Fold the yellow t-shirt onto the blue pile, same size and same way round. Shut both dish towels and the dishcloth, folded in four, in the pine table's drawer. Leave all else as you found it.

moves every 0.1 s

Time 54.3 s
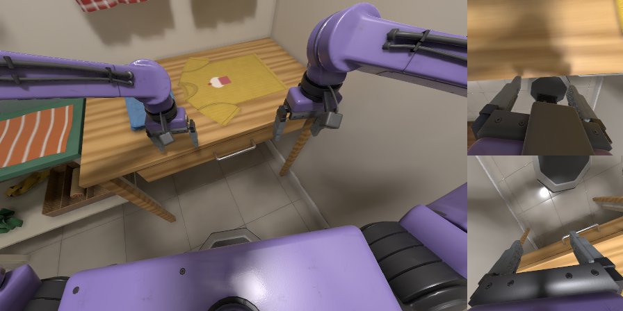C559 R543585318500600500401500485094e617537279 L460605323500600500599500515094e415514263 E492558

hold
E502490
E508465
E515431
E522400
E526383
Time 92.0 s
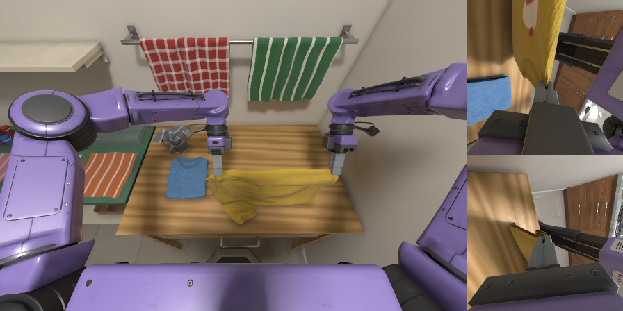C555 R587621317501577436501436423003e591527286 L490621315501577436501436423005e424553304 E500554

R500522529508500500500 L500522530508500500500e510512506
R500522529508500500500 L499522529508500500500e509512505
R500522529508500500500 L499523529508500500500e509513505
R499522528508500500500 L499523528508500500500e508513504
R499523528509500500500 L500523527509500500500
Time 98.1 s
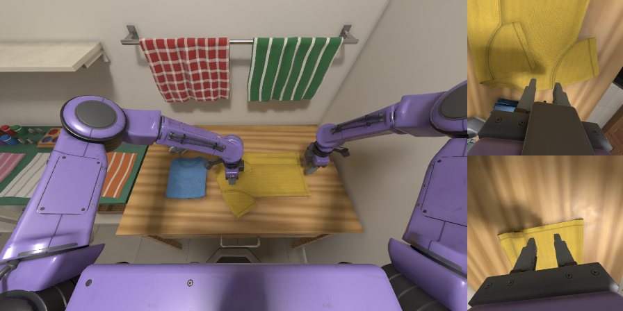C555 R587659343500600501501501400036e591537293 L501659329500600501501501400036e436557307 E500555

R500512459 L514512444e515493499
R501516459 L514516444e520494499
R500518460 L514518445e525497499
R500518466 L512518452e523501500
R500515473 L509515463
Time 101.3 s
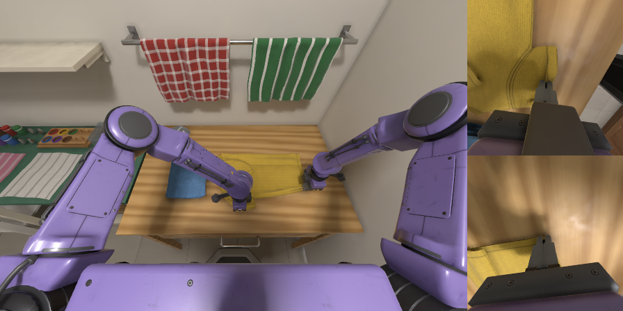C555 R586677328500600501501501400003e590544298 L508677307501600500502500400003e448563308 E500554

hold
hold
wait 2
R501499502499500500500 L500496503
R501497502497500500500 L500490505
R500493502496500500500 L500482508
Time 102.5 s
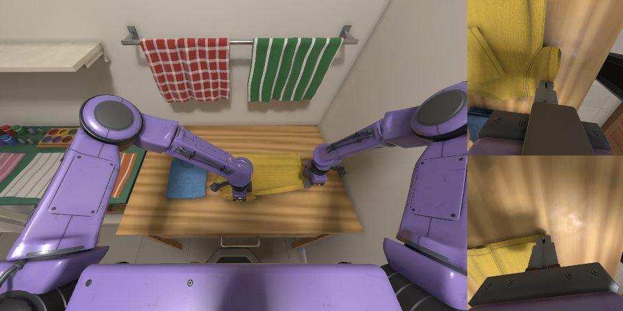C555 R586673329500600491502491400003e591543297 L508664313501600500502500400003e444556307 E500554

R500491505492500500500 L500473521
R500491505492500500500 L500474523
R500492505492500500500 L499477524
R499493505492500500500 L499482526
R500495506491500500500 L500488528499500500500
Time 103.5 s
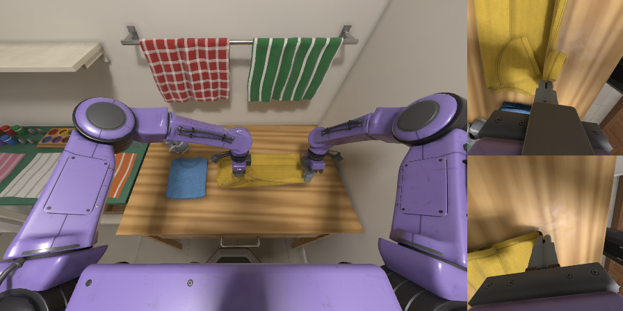C555 R586669335500595467502467405003e591550300 L507655335500600497502497400003e440558307 E500554

R500499508490500500500 L500504531498500500500
R500500508491500500500 L500506529498500500500
R500501507491500499500 L499511527
R500503507492500499500 L499516525499500500500
R499505507492500500500 L499521524499500500500
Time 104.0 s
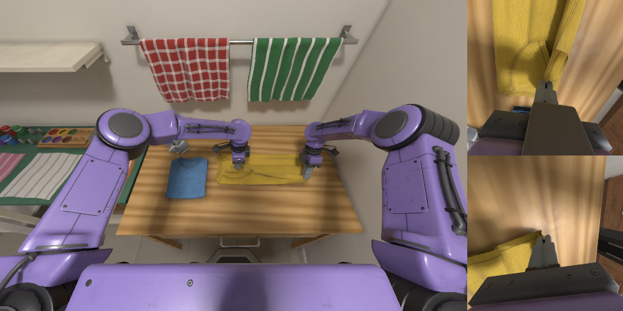C555 R586669338501590456501456410003e588558303 L507659347500600494501494400003e444565308 E500554

R500506506492500500500 L500523524499500500500
R500507506492500500500 L500525523499500500500
R500507506492500500500 L500524523e515532498
R500508505492500500500 L500524522
R500508505493500500500 L500523521
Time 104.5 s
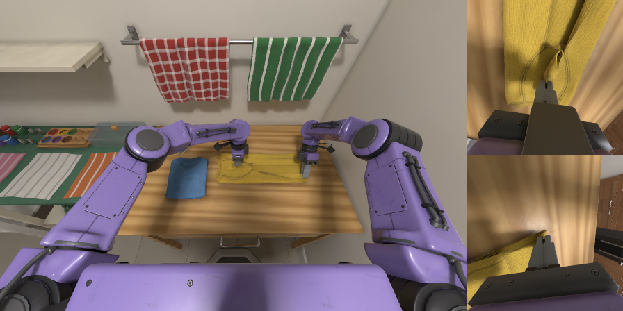C555 R586672340501584446501446416003e584569306 L507668356500600492501492400003e451577308 E500554

R499507503494500500500 L500520517
R500506502496500500500 L500516513
L500510508
hold
R499500500
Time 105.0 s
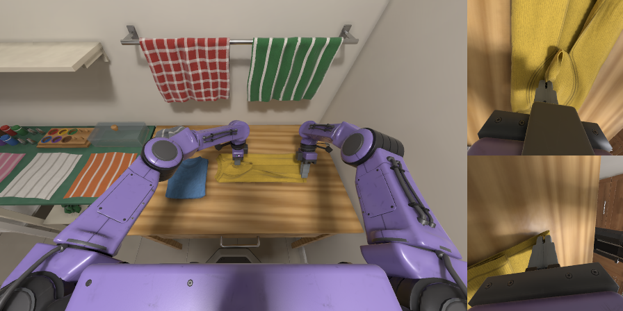C555 R586674341501582442501442418003e582577307 L507674360500600492501492400003e457585306 E500554

hold
hold
R500500500499500500500
hold
hold
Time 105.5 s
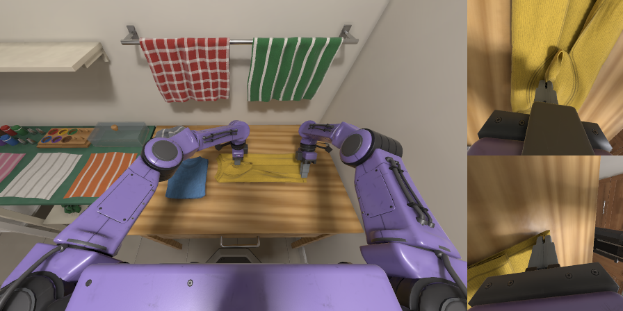C555 R586674341501581442501442419003e582577307 L507674360500600493502493400003e457585306 E500554

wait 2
L500500498
R500500499500500500510 L500500496499500500510
R500500500501500500504 L500500495499500500505
R500499501502500500500 L500500496
R500498504504500500508 L500500499500500500504
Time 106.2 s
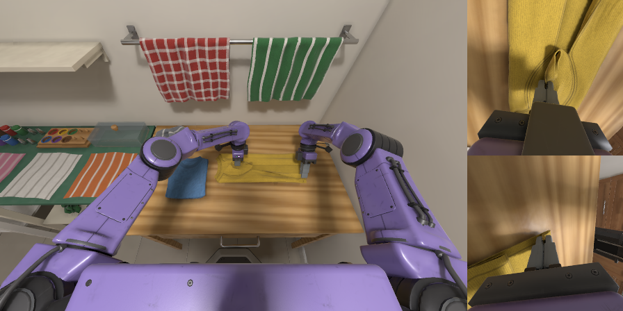C555 R586674341501582442501442418005e582577307 L507674359500600492502492400005e456585306 E500554

R500497507505500500518 L500500502500500500519
R500497509506500500500 L500500504
R500497509506500500509 L500500506500500500510
R500497510507500500500 L500499506
R500497510507500500500 L499499507501500500500
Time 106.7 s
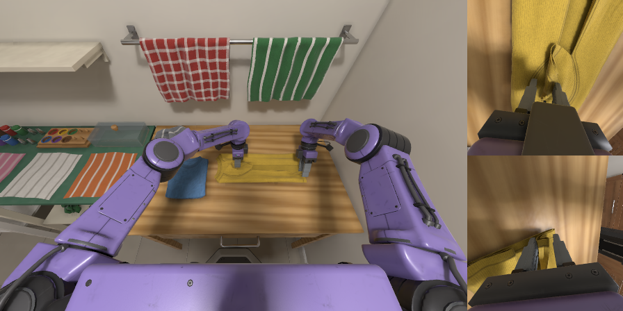C555 R586673344501586449501449414032e583573307 L507674361500600492502492400034e458586306 E500554

R500495512511500500500 L500496508503500500500
R499493514515500500503 L500493510506500500500
R499489514519500500500 L500488510508500500500
R500484513520500500500 L499482508509500500500
R500476511520500500500 L499473504509500500500
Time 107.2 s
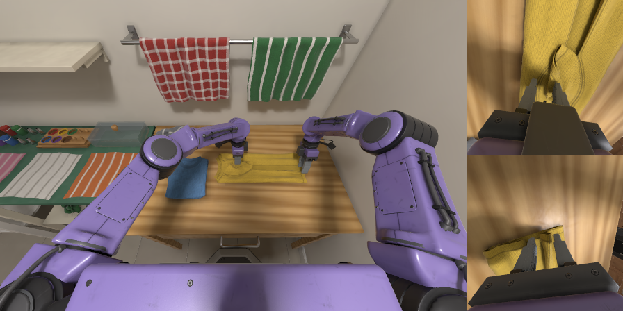C555 R586670350501595468501468405035e586562305 L507670364500600499502499400034e456582307 E500554

R500470508520500501500 L499467500509500500500
R500470505517500500500 L500468498508500500500
R500475503513500500500 L500474497506500500500e486474502
R500485502 L500484498e492487501
hold
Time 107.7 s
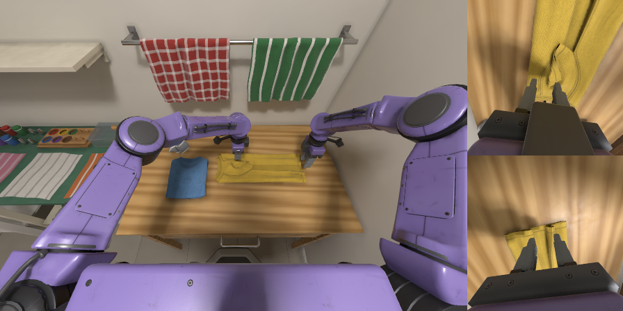C555 R586659353500599489501489401035e589546299 L507659364500600510502510401034e450570309 E500554

R500499501501500500500 L500498500
R500500500
hold
hold
hold
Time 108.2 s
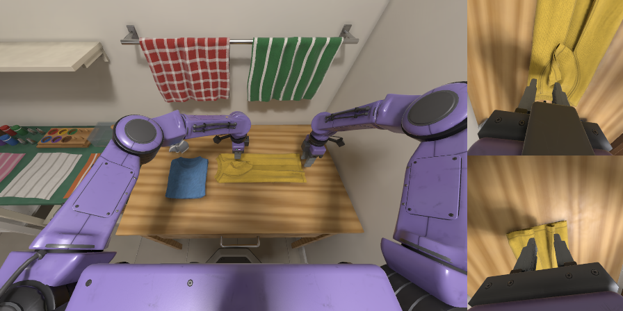C555 R586659352500600490501490400035e589545298 L507658364500600510502510401034e449569308 E500554

hold
hold
R499500501 L499500500 B500500499
R498500500 L498500499 B501500498
R497500500500499500500 L497500499500499500500 B501500496
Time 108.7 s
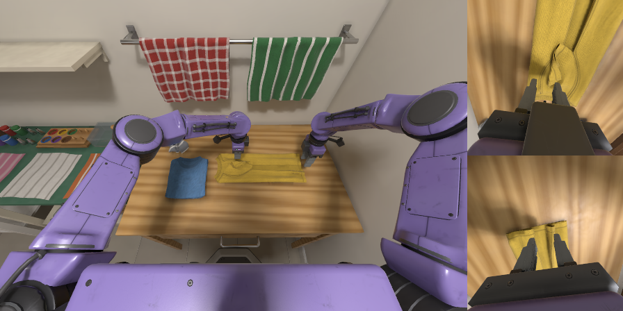C555 R586659352500600490501490400035e589545298 L507658364500600510502510400034e449569308 E500554

R497500500 L496500499 B501500493
R496500501 L496500498 B502500491
R495499501500499500500 L494499497500499500500 B503500490
R492500502500498500500 L492500497500498500500 B503500489
R489500503 L488500497 B503500487
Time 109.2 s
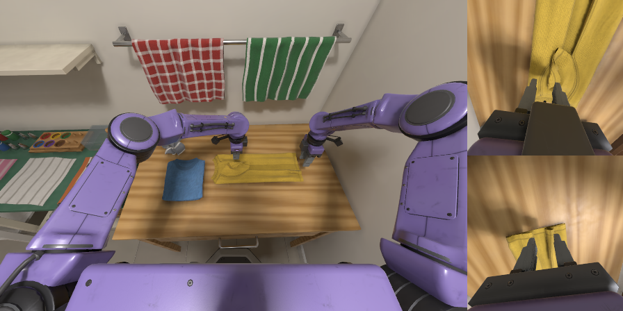C555 R584659353501600490503490401035e588545299 L505658363500600510503510401034e447568308 E500554

R486500503500497500500 L486500496500497500500 B503500485
R485499503500497500500 L484500495500497500500 B503500484
R484500504500496500500 L482500495500496500500 B504500483
R482500505500496500500 L481500494500496500500 B505500482
R480500506500496501500 L478500494500496500500 B505500480
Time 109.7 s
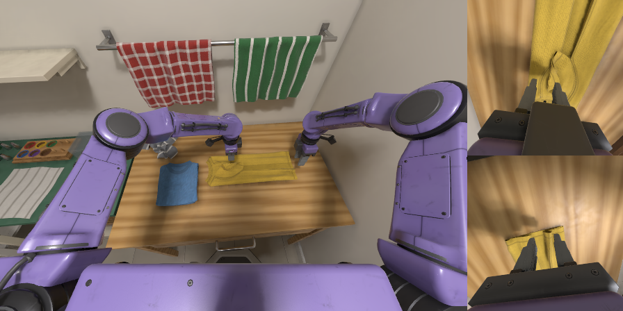C555 R578659354501599490507490401035e585545300 L498658362499599510508510401034e441565309 E500555

R478500506500496501500 L477500493500496500500 B505500479
R477500505500495500500 L476500492500495500500e479492498 B505500478
R475500505500495500500 L475499491500495500500e477492497 B505500477
R473500505500494500500 L473500490500494500500e476491496 B505500476
R472499506500494500500 L472500490499494500500e476491495 B506500476
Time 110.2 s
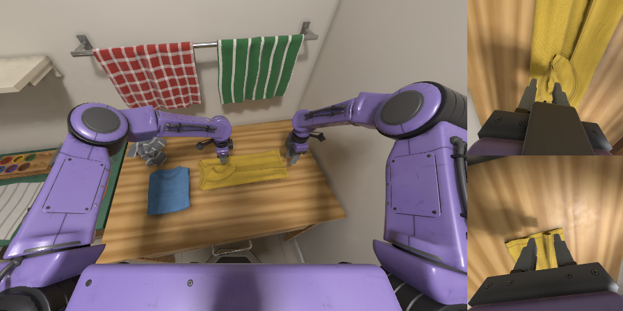C555 R569659357502599490514490402035e580547302 L489658358499599511514511402034e433561307 E500554

R471499506500494500500 L471500489499494500500 B506500475
R470500506500494500500 L470500488499494500500 B506500474
R469500505500494500500 L470500487500494501500 B506500474
R468500504500494500500 L470499486500494501500 B506500475
R467500504501494500500 L469500486500493500500 B506500474
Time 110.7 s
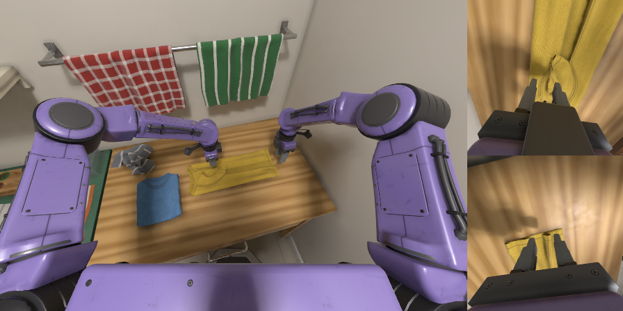C555 R556659359503599490523490403035e573548304 L477658353498599510523510403034e424556305 E500554

R467500504501493500500 L468500486500493500500e474492490 B506500474
R467500503500493500500 L469500485499493500500 B506500474
R467500503500493501500 L469500484499494500500 B506500475
R468500502500493501500 L470500484499494500500 B506500475
R468500502500494501500 L471500484500493500500 B506500476
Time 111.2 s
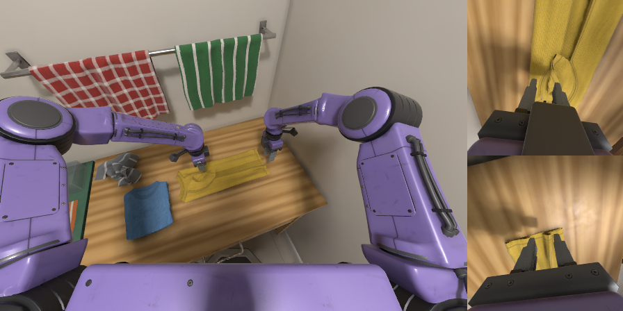C555 R543659360503600491532490406035e566550305 L464658347497599510532510406034e414553300 E500554

R468500501500494500500 L472500483500493500500 B506500477
R468500500500494500500 L472500483500494501500e479494487 B506500478
R469500500500494500500 L473500483500494500500 B505500478
R471499500500494500500 L474500484499494500500 B505500479
R472499499500494500500 L477499484500494500500 B504500481
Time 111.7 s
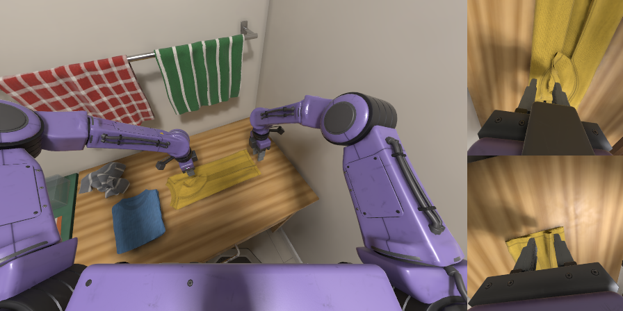C555 R531659360504599491540490409035e558553306 L453659341496599510540510409034e405550295 E500554

R473500499500494500500 L478500484499495501500 B504500482
R474500499500495500500 L479500485500495501500 B504500483
R476500499501495500500 L480500486500495500500 B504500484
R477500499501496500500 L481500487500495500500e484499487 B503500486
R479500498500496500500 L483500487500496500500 B503500488
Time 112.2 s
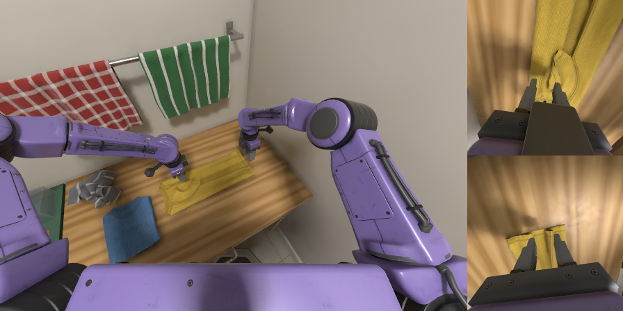C555 R520659360505599491546490412035e552555305 L444659335496599509547510412034e399548289 E500554

R481500498500496500500 L484500488500496500500 B503500490
R483500498 L487500489500497500500 B502500491
R486500499500497500500 L489500491499497500500 B501500493
R488499499 L491500492499497500500 B501500495
R490499499500498500500 L492499494 B501500497
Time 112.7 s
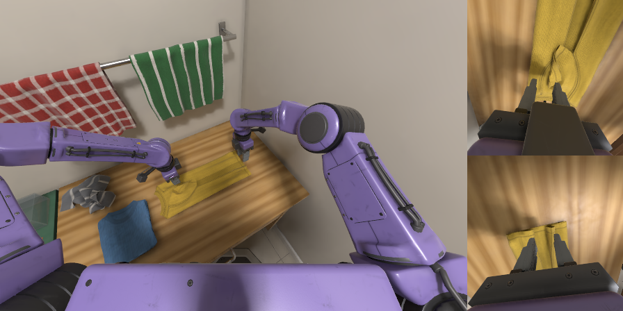C555 R513659359505599491550490414035e548557305 L439658331495600509551510414034e394548285 E500554

R491500500500498500500 L493500495500498500500
R493500500 L494500497
R495500500 L496500497
R496500500500499501500 L497500498
hold
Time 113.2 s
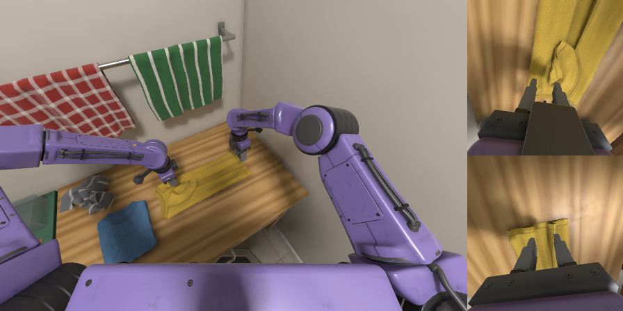C555 R510659359505599491552490415035e547559305 L437659329495600509552510415034e392547283 E500554

hold
hold
hold
R501500498501503501500 L501500502500503501500
R503500495502507502500 L503499506500507501500
R505500492503512503500 L506499510500511502500
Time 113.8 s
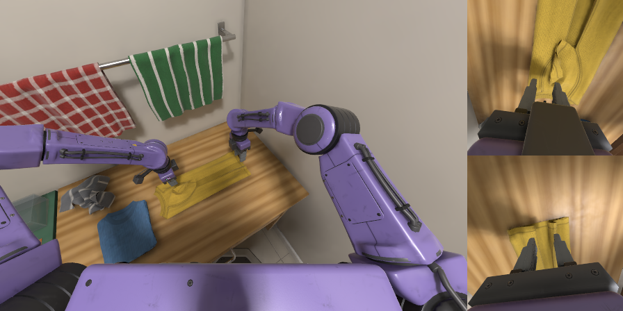C555 R510659359504600492550491414035e547558305 L437659330495599509550510414034e393547284 E500554

R507500490503516505500 L509499513500514503500
R507500490504518505500 L511499515500516503500
R508500490504519506500 L512499517500517503500
R507500490504520505500 L514499518500518503500
R507499490504520506500 L515499518501518503500
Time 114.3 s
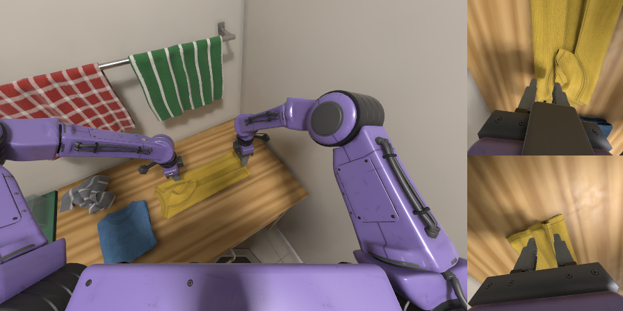C555 R513659355496600498528499404035e551549304 L441658336493599510530512405034e398548289 E500554

R506499490504520506500 L517499518501518503500e514506513
R507500491504519506500 L518499518501517503500e514507513
R506500491504519505500 L519499519500517503500
R505500492504519505500 L520499519500517503500
R505500494504519505500 L521500519500518503500
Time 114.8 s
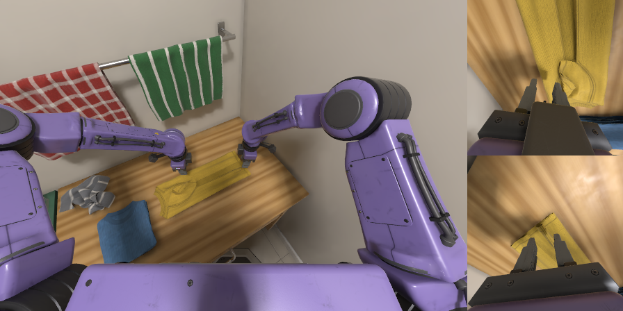C555 R515659352488599506501506400035e553542301 L448658343491599512505512401034e404550294 E500554

R505500494504519506500 L522500519501518503500
R504500494504519506500 L523500520501518503500
R504500495505520506500 L524499520501518503500
R503500495505520505500 L526499520501517503500
R503500496504520505500 L526499520500517503500
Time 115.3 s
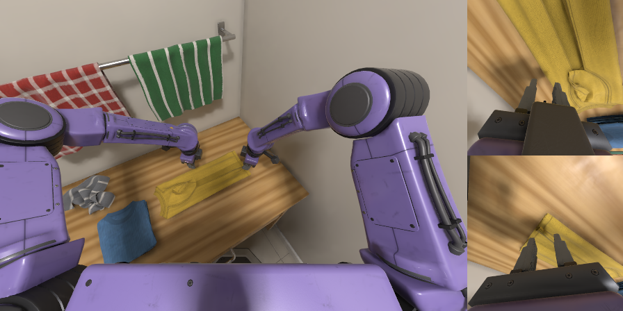C555 R517659349483597516473511404035e552537298 L457658351490598515479512403034e412553300 E500554

R503500497504519505500 L527500520500517504500e521512512
R503501498504519506500 L527500520500518504500
R502500499505519506500 L529500519501518503500
R501500499504519506500 L529500519501518503500
R501501499503518506500 L530501518500518503500
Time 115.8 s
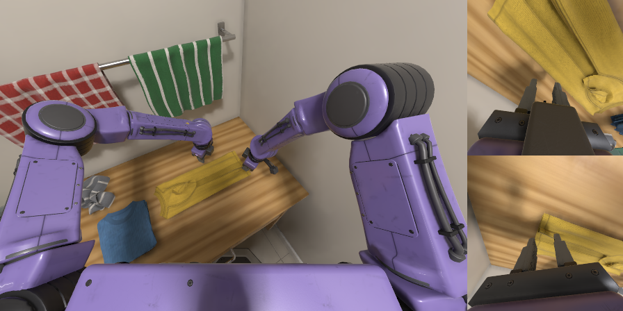C555 R518659349481594527447513416035e549535296 L468658359489598517455511411034e421558304 E500554

R500503499502517506500 L531502519499519503500
R500506500501516507500 L533506520499519503500
R500510500500516507500 L536510522499520503500
R500513500500516507500 L538514523499520504500
R499516499500515507500 L540517523498520504500e542537506
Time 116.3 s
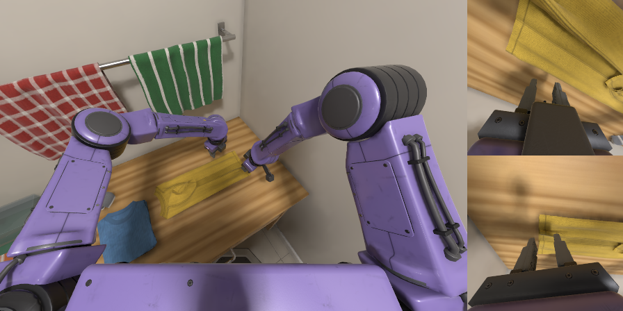C555 R518662348480592533428509431035e548536297 L482661368489598518433506426034e434566308 E500554

R498517499500515507500 L541519524498520504500
R498518499500515507500 L541520524498520503500
R498515500500513507500 L536518520499517503500
R499512499500510505500 L528514515500513502500
L517508509501508501500
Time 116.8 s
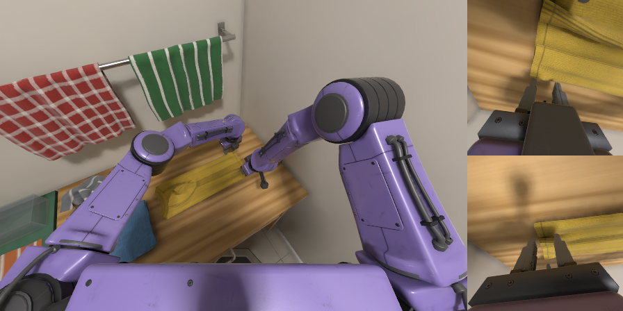C555 R517668348478590537415501447035e548542300 L497668376488598518416500446034e454582307 E500554

R499503499 L508504505
hold
hold
hold
hold
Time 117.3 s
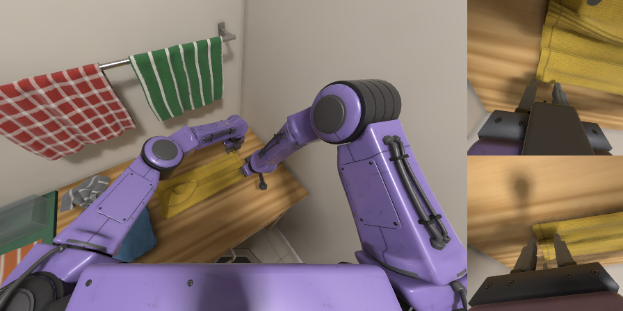C555 R517669348478590537414500449035e549543300 L499669378489598519414500449034e457584306 E500554

R500504500 L500504499
R499508499 L500509497
R499513499 L500515496
R499515499 L501517496
R499515499 L501516497
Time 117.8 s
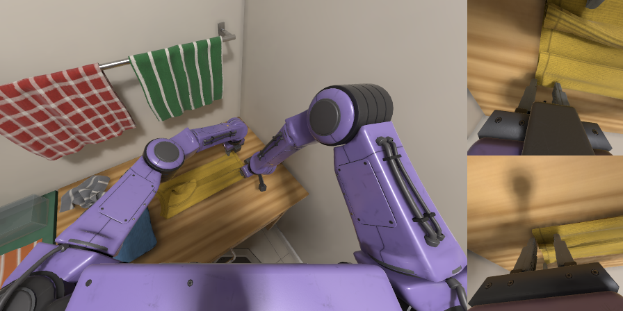C555 R517673348478590537414500449035e548546301 L499673377489598519414500448034e458586306 E500554

R500513499 L501513498
R500508500500500501497 L500508500
R500505500500500501509 L500505500
hold
hold
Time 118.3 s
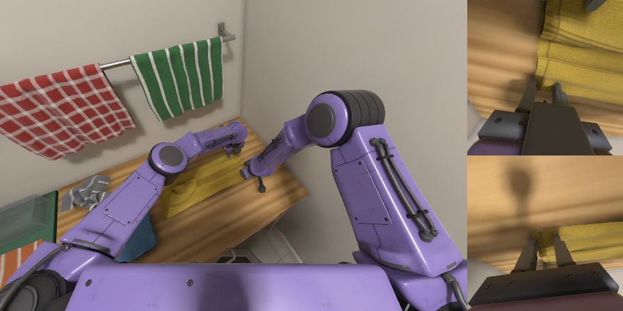C555 R517676349477590538414500448034e549549303 L499676377489598519414501448034e459589306 E500554

hold
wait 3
R499504499499500500493 L498503499499500500493
R497504498499500500490 L497503498499500500490
R496503497499500500493 L496503497499500500490
R495503497499500500490 L495503497500500500490
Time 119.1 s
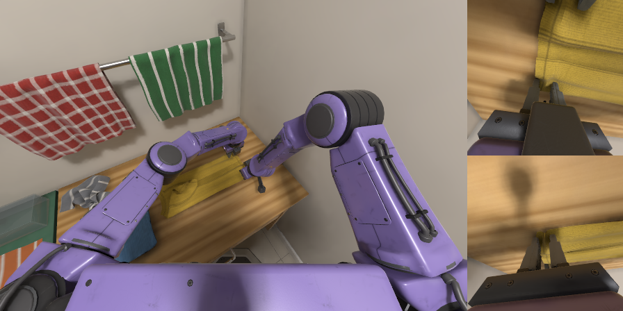C555 R516676348477590538414500449021e548548303 L499676377489598519414501448024e458588306 E500554

R494503496 L494503497
R494503496499500500493 L494503497500500500490
R494503496 L494503497
R495503497500500500495 L494504497499500501495
R495503497 L495504498499500501495
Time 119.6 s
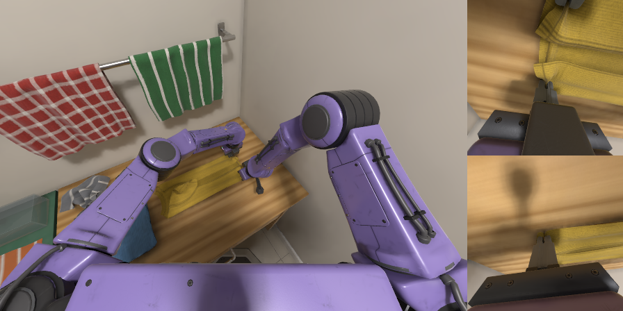C555 R514676347478590538414500449002e546548302 L497676375490598519414501448004e455586307 E500554

L495504498
hold
hold
L498503500500500500490
hold
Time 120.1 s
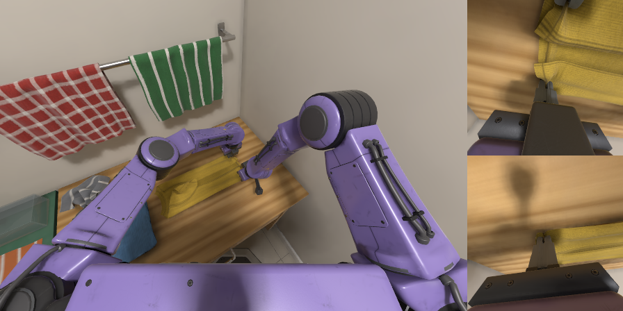C555 R514676347478590538414500449002e545548302 L496676375489598519414501448003e454585307 E500554

hold
hold
Re504503502
Re510504504
Re517505506
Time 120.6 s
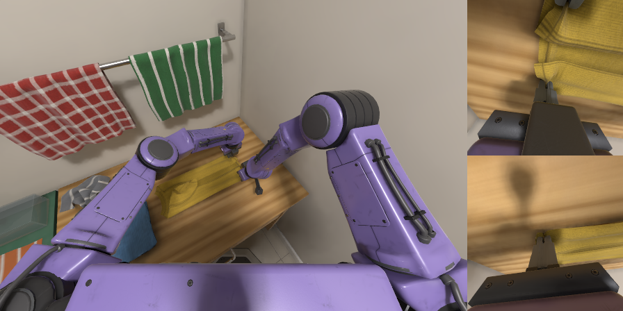C555 R514676347478590538414500449002e546548302 L496676375490598519414501448003e453585307 E500554

R499503500e521506507 L499504500499500501500
Re524508508
Re527509508
Re531512508
R499503500e536515508
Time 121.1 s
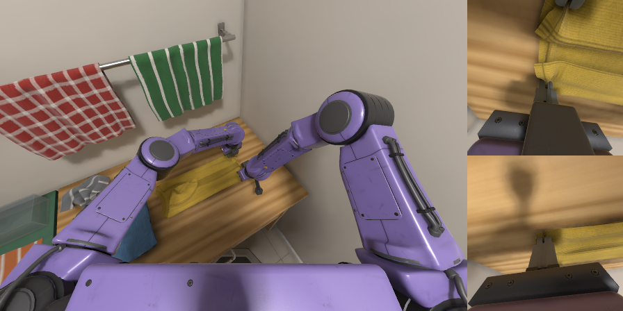C555 R513676347478590538414501449002e555550305 L496676375489598519414500448003e454585307 E500554

Re540520508
Re545524507
R499502500e545526505 L498502500
R499496500e533517502 L497497500
R497488499e518503499 L496489499
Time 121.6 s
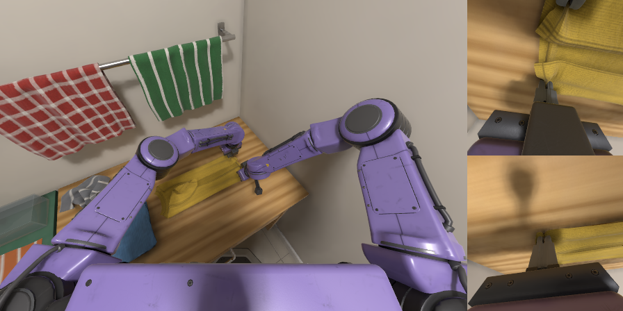C555 R513675346478590538414500449002e571558307 L496676375489598519414500448003e453585307 E500554

R495478498e506487496 L493478498
R491469496e500474493 L491469496
R489466493e496472492 L489465494
R487466492e494472492 L488466492
R485468491e493474492 L485468490e472472500
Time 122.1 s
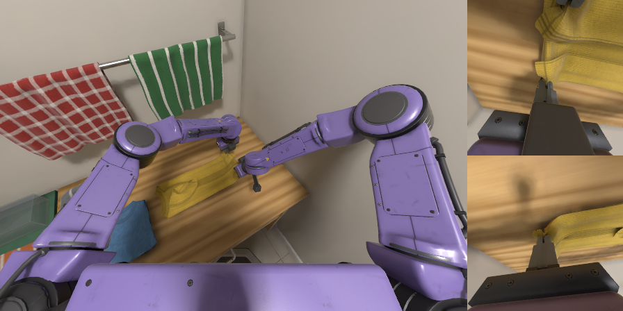C555 R509663344478590538414500449002e572550305 L493663373489598519414500449003e446575309 E500555

R483470490e492476492 L482469489e470473500
R479471488 L479471487
R476472486 L477472486
R475474484 L475473485
R474475484 L473475484
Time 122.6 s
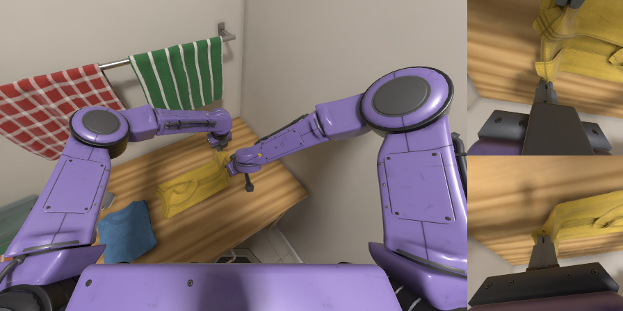C555 R501652339478590538414500449002e568541301 L484652367489598519414500448003e433564308 E500554

R474477484 L473476484
R473478484 L473478484
R472480483 L473480483
R472481483 L472481483e469485487
R472482483 L471482483
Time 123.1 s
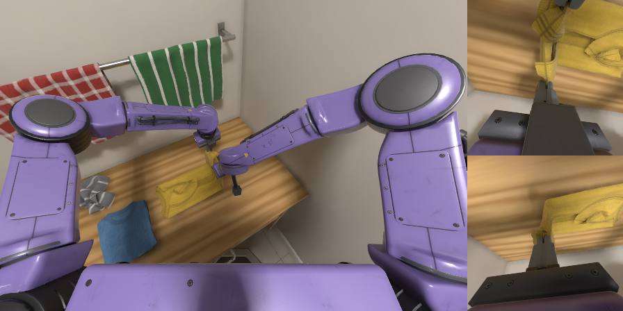C555 R490643332478590538414500449002e562536298 L473643361489598519414500449003e421554303 E500554

R471483482 L470482483
R470484482 L470484482
R470485482 L470485482
R474488484 L474489484
R480491488 L480492487
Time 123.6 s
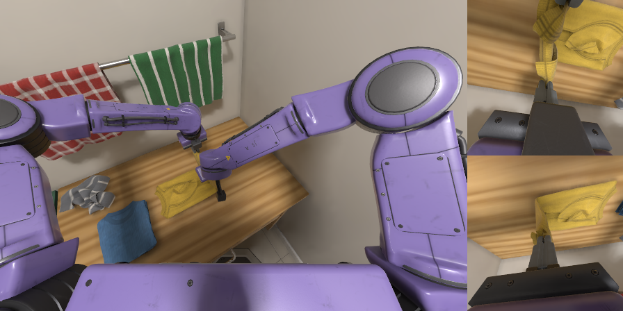C555 R478637325478590538414500449002e555533296 L461637354489598519414500449003e409549296 E500554

R488495493 L488496492
R495498497
hold
hold
hold
hold
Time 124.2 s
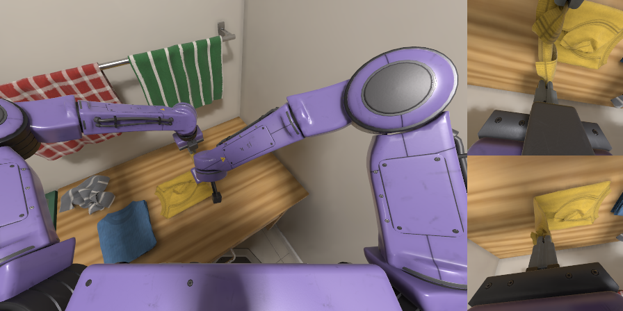C555 R476636324478590538414500449002e553533295 L459636352489598518414500448003e406548294 E500554

hold
hold
R501500500 L502499501 B500500501
R502500500 L503499501500501500500 B500500503
R503500500 L504499501 B500500507
